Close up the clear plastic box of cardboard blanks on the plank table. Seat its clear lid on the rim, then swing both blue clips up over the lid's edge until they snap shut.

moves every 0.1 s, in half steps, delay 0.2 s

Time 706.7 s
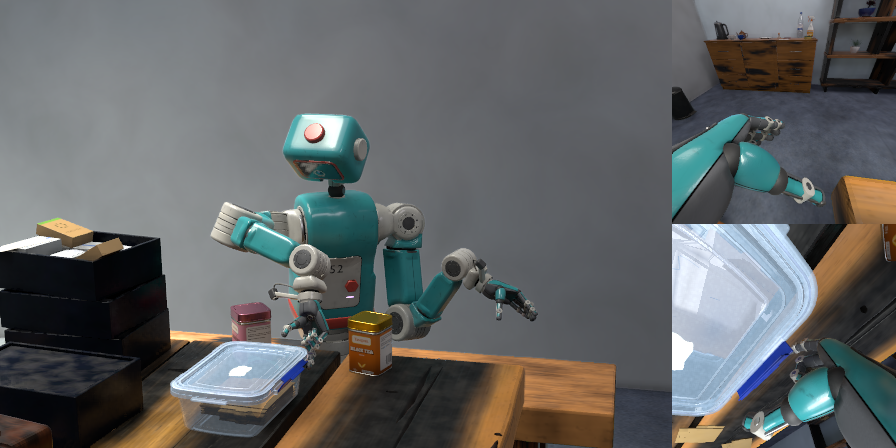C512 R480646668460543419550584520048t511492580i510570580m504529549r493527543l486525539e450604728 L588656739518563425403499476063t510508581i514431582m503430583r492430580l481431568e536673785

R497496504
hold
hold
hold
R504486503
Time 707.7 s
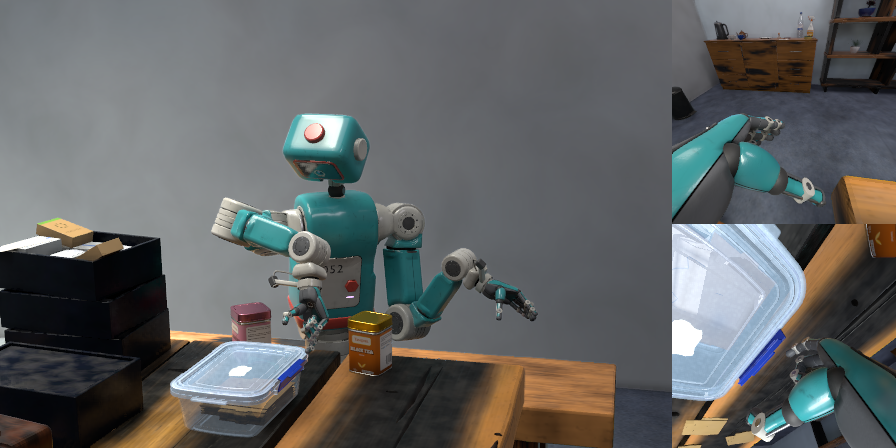C512 R480640668459544420553583519038t510497577i510562576m504529549r493527543l486525539e450602728 L588656739518563425403499476063t510508581i514431582m503430583r492430580l481431568e536673785

R495504496506526472500t499501496
R495506496506526472500t500500495m500500501r500500501
R495506496504524473500t500501498i500502500
R495508496504524473500t500504500i500495500m500500499r500501500
R495508496506524472500t500501500i500499500
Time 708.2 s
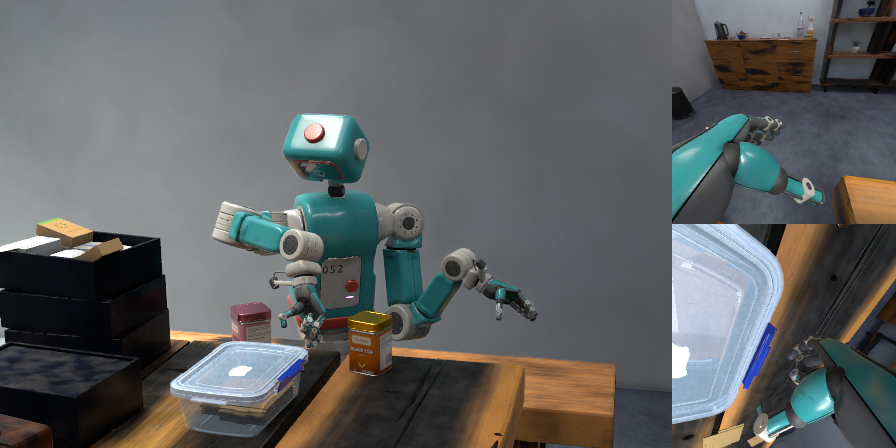C512 R479641666455558432573568510032t510502573i510559573m504529549r493526543l486526539e450603728 L588656739518563425403499476063t510508581i514431582m503430583r492430580l481431568e536673785

R494508496507524474500t500500499
R494506496507524474500
R495506496504526473500m500500501
R495506496504526473500r500499500
R496506497506524472500
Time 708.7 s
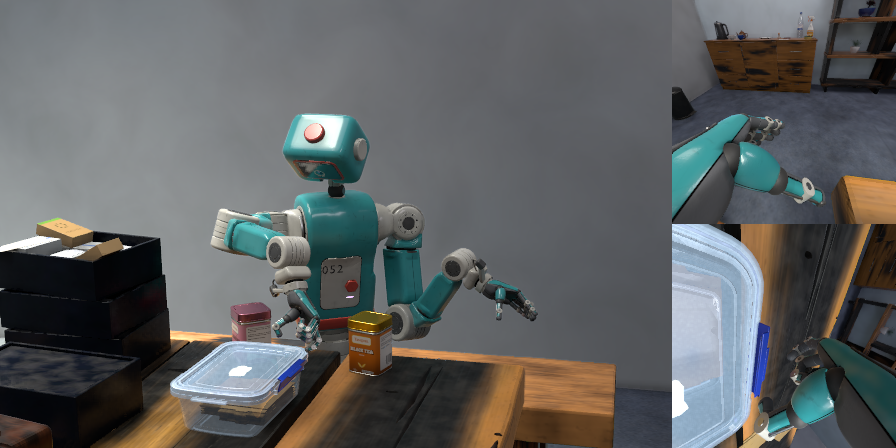C512 R478643665458573446588547495031t510503572i510558573m504529548r493527543l486526539e449606727 L588656739518563425403499476063t510508581i514431582m503430583r492430580l481431568e536673785

R495508498506524472500
R494508496504524473500
R494508496504524473500
R494508496507524474500
R495510498506522477500
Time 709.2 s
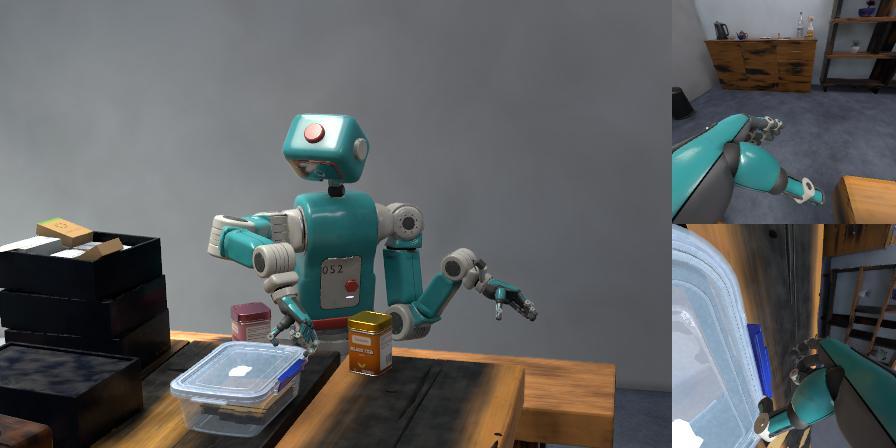C512 R477646663466584458594525476031t510503572i510558573m504529549r493526543l486526539e447609727 L588656739518563425403499476063t510508581i514431582m503430583r492430580l481431568e536673785

R497516499503518480500
R499522503
R500526504
R500524504500500500500
R500518504
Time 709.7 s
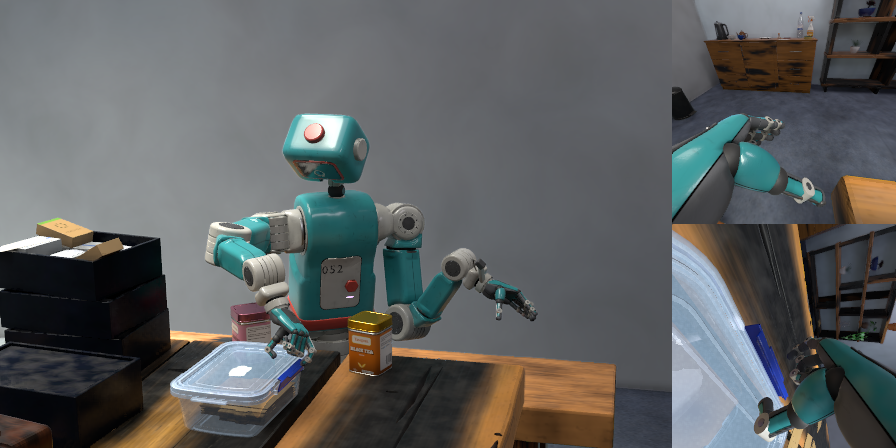C512 R476651662475591466592511463031t510503572i510558573m504529549r493526543l486526539e446613727 L588656739518563425403499476063t510508581i514431582m503430583r492430580l481431568e536673785

hold
hold
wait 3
R503498505
hold
hold
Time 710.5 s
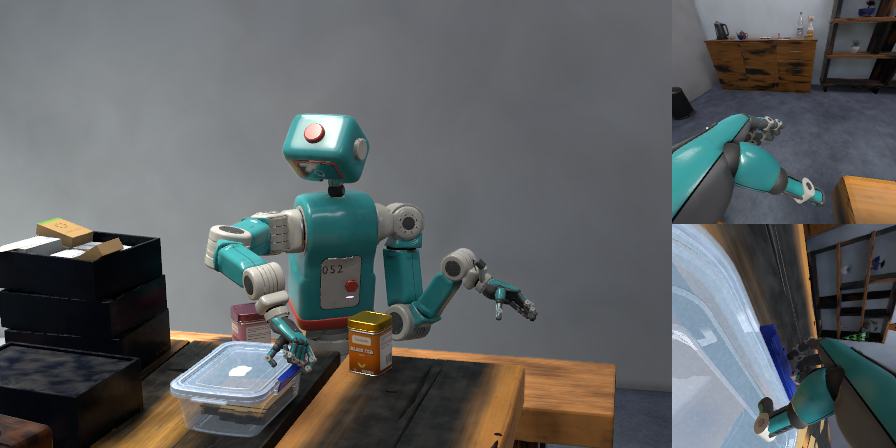C512 R476654662475591466592511463031t510503572i510558573m504529549r493526543l486526539e446615727 L588656739518563425403499476063t510508581i514431582m503430583r492430580l481431568e536673785

hold
R501500506t500505500i500495500
R501502506
Ri500495500
R500500504t500503500i501495500
Rt500503500i501495500
Rt500503500i500495500
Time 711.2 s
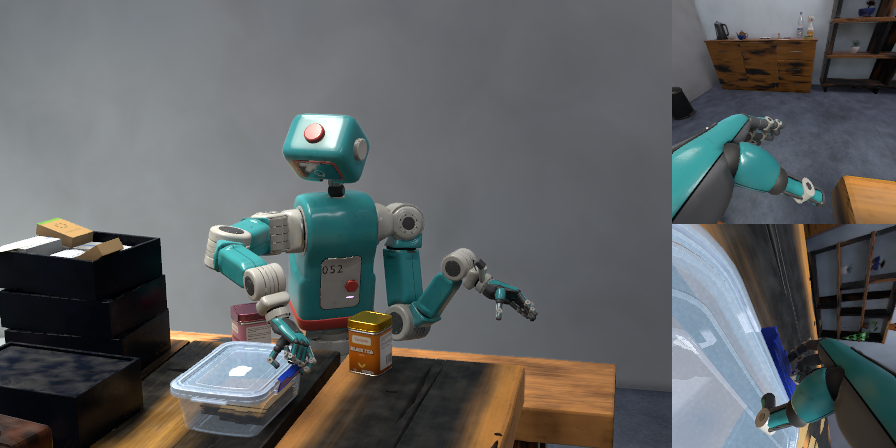C512 R476654662475591466592511463024t510507572i510554573m504529549r493526543l486526539e445615727 L588656739518563425403499476063t510508581i514431582m503430583r492430580l481431568e536673785

Ri500499500
Rt501502500i500501500
R500496504498500496500t500498500i500499499
R500496504496500493500t500506499i501490497m500500499
R500498504497500490500t501516495i503481491m500500498r500500498l500500499
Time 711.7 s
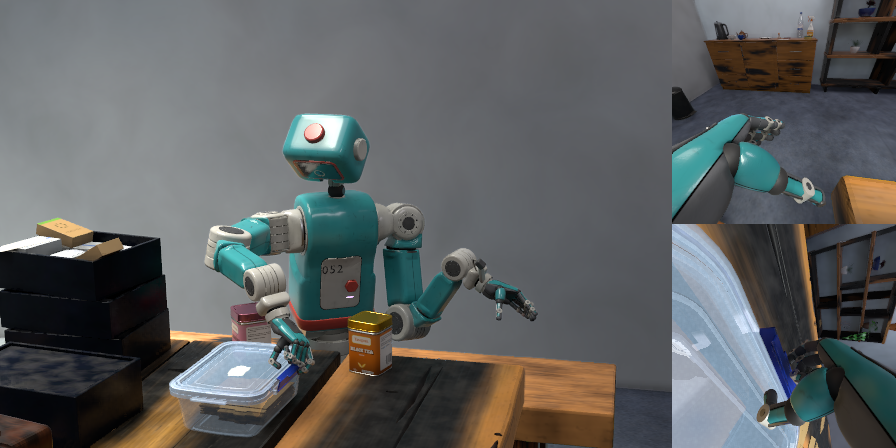C512 R476654662475591466592511463019t510511572i510550573m504529549r493526543l486526539e445615727 L588656739518563425403499476063t510508581i514431582m503430583r492430580l481431568e536673785

R500496504496500488500t503526489i506476484l501500498
R500496504495500489500t504528487i506477482m500500498
R500496504495500491500t505530484i507475481m500500498r500500498
R500498504497500490500t505529483i506477484m500500498l500500498
R502498504497500490500i505477485m500500498r500500498
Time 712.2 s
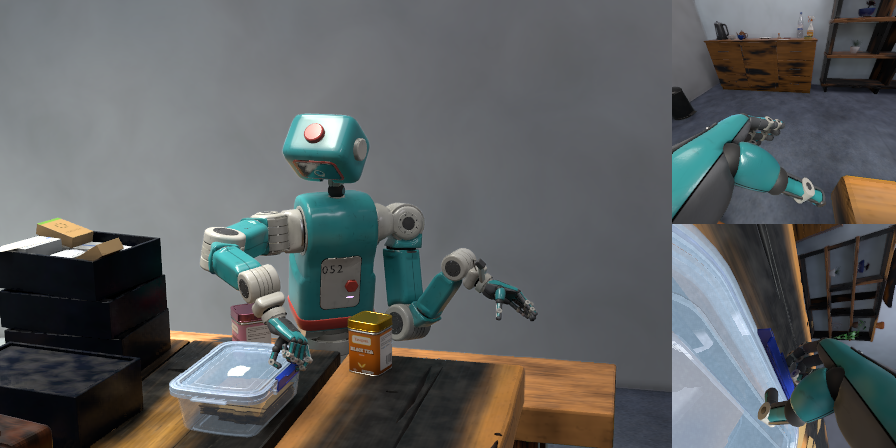C512 R476654662482591464593504463016t510512572i511545572m504529548r493526542l486526538e442616728 L588656739518563425403499476063t510508581i514431582m503430583r492430580l481431568e536673785

R502498504496500493500i506476484m500500498r500500498
R500498504497500495500i506475482m500500498l500500498
Ri506474480m500500498r500501498
Rt506526483m500500498l500501499
hold
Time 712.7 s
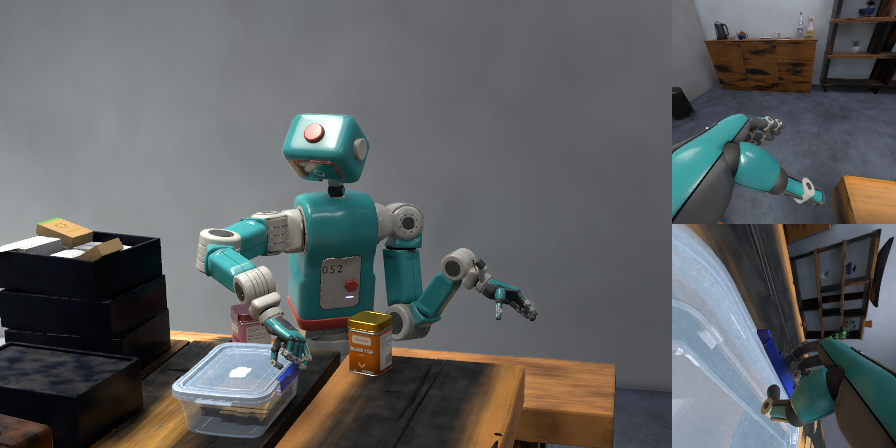C512 R476654662488591461593496462012t509516573i511546572m504529544r494526539l486526535e441617728 L588656739518563425403499476063t510508581i514431582m503430583r492430580l481431568e536673785

Rm500500498r500501499
Rm500501499
Rl500500499
Rr500501500
hold
Rt503516492i503482491
Rt500502500i500498500r500499500l500500501
Rt500498500i500502500r500499500
Rt500497500i500504500
Rt499491500i499509500m500499501r500500501l500500501
Rt500486499i499513499m500499504r500500501
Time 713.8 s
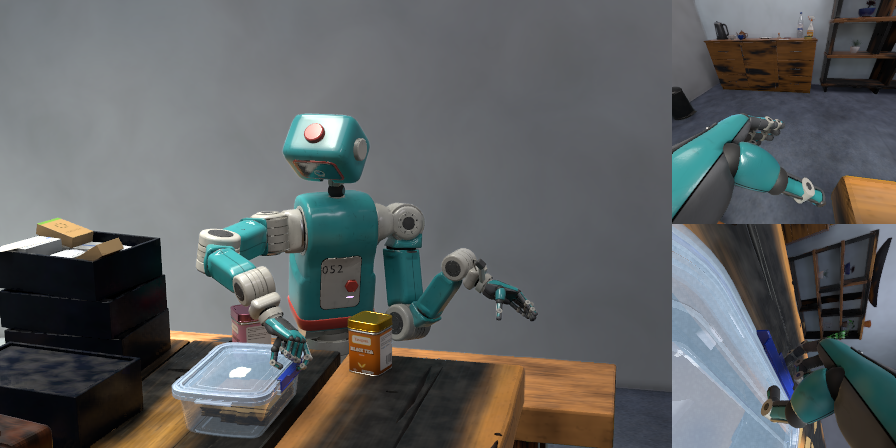C512 R476654662489591461593495462015t509515573i511548573m504530542r494528537l485527534e440617728 L588656739518563425403499476063t510508581i514431582m503430583r492430580l481431568e536673785

Rt500490500i499509500m500499505r500499504l501499504
Rt501495500i499504500m500499505r500499503
Rt501500500m500500504l500500502
Ri500499500r500500501l500500501
Rr500500501l500500501
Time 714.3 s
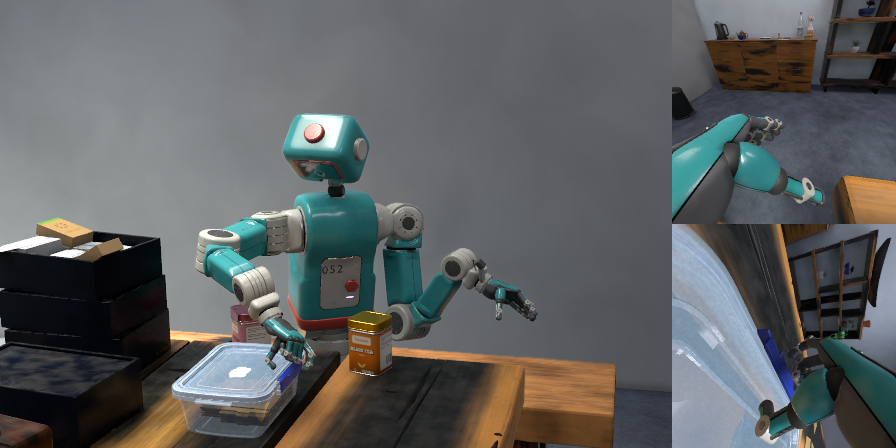C512 R476654662489591461592495462032t509502572i510560573m504529546r494526540l486526537e440617729 L588656739518563425403499476063t510508581i514431582m503430583r492430580l481431568e536673785

Rt501501500r500500503
Rr500500501l500499501
Rt502500500r500500502
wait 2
R503490505e506494499 L501492502e492490488
R503476505t501500499e506484499 L501478502e481474480
R500462504e509474500 L502462504e476456479
R500450504t499500500e510466502 L500452504e477446478
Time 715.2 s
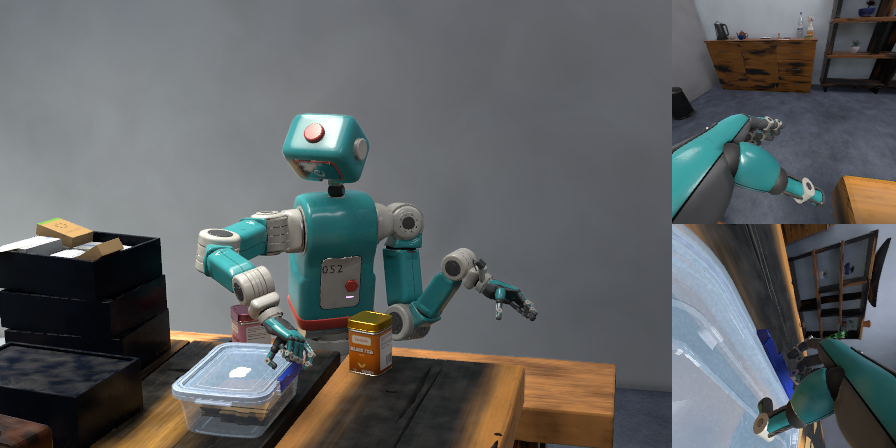C512 R476654662489591461593495462031t510503572i510559573m504529549r494526544l486525539e440616729 L588655739518563425403499476063t510508581i514431582m503430583r492430580l481431568e536672784

R501442506e512460501 L500442504e482442473
R501448506e512462501 L501448502e486444480
R500452504e513464500 L501454502e487446488
R502456504e513464500 L501458502e487448493
R502456504e513462500 L501456502e488448490
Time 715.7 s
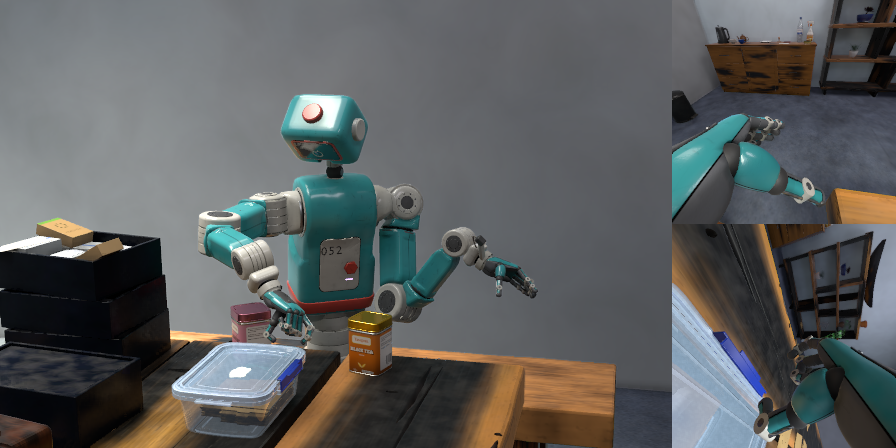C512 R476641662489591461593495462031t510503572i510559573m504529549r494526544l486525539e442606730 L588642739518563425403499476063t510508581i514431582m503430583r492430580l481431568e531659779

R500456504e513464500 L501456502e488448490
R503456505e513464500 L502458504e488448490
R503460505e513466500 L502460504e487448493
R500464504e516468501 L501464502e486448494
R500472504e516472501 L501472502e481452498
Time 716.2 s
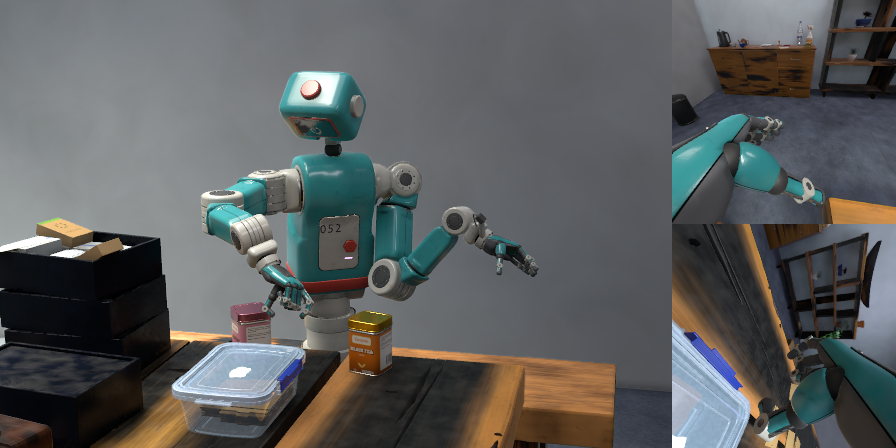C512 R476629662489591461593495462031t510503572i510559573m504529549r494526544l486525539e444596730 L588631739518563425403499476063t510508581i514431582m503430583r492430580l481431568e527645777

Le484468495
hold
hold
hold
hold
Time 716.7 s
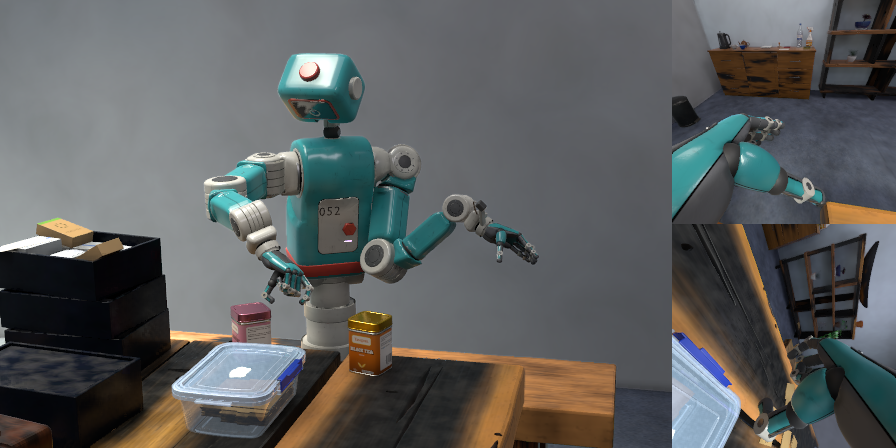C512 R476624662489591461592495462031t510503572i510559573m504529549r494526544l486525539e445591731 L588626739518563425403499476063t510508581i514431582m503430583r492430580l481431568e524636776

hold
R496498506497498504500
R484504508493488517500
R465512511486476539500
R442518514481460559500
R421524518478446581500
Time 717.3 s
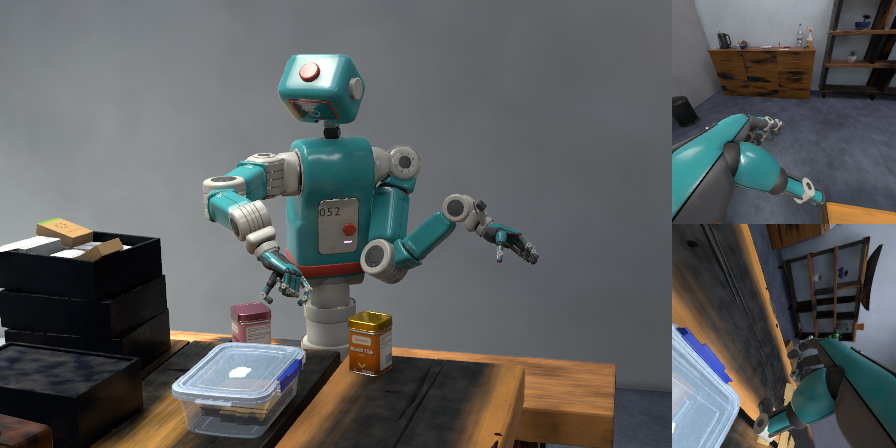C512 R475625662486590459594499466031t510503572i510559573m504529549r494526544l486525539e444591731 L588626739518563425403499476063t510508581i514431582m503430583r492430580l481431568e524636776

R405528524478432597500
R395528531482418610500
R392526539492406616500
R398526546503400620500
R407528554513398617500
